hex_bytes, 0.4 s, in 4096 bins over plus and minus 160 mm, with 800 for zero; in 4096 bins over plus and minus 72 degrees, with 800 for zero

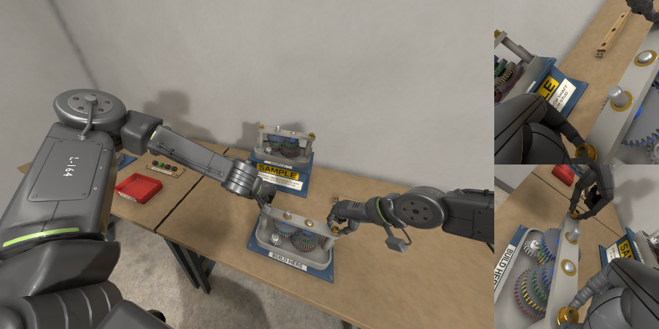R 253 432 255, 1 100 0, -72 0 69, 5, tips 13 28 104, 13 53 105, 5 37 61, -8 34 54, -18 33 49. L 59 431 333, -1 100 0, -70 0 -72, 4, tips 13 -28 104, 13 -51 105, 5 -37 58, -8 -34 52, -17 -33 47. Base. Camera 577, 0 62 79, 100 0 0

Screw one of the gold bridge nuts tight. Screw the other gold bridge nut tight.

80E7FC800805804A44FFF8008367F480B7B37E68018027EB80180B7DE7FC80E7EC7F88068037F97FDA4DFFF8008008008008008008017FF7EC8018007E57FA8037E4800800800
